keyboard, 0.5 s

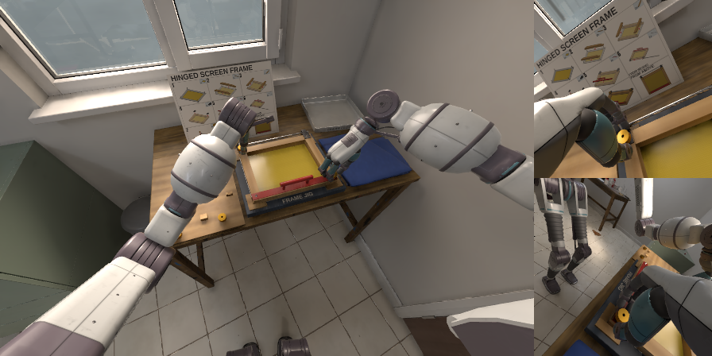R 244 562 438, 0 100 1, -90 0 -44, 28, tips 21 34 153, 34 83 154, 9 81 154. L -104 565 572, 2 100 0, 41 -1 -91, 26, tips 22 -35 153, 34 -82 155, 9 -82 154. Base. Head -8 54. Camera 643, 0 80 59, 100 0 0

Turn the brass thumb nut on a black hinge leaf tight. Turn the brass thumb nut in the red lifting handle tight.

R> a1 r1 w1 k1 q24 x9 thumb 0 4 0 index 0 -3 0 middle 0 -2 1 L> r1 q24 x22 thumb 2 -17 -5 index -1 9 -3 middle -1 9 -3
